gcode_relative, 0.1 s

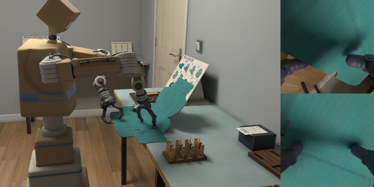R 485 -59 19, 28 18 -94, -53 85 1, 71, tips 0 -44 146, 0 44 147. L 325 26 -4, 29 -51 -81, 73 -43 53, 48, tips 0 33 131, 0 -32 131. Base. Camera 82 -1463 589, 24 93 -27, 97 -24 2

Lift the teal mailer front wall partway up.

T1 G91 G1 X0.0 Y0.0 Z0.0 A0.0 B0.0 C0.0 S72.4
T2 G91 G1 X7.3 Y-0.4 Z2.6 A0.2 B0.9 C0.7 S48.7
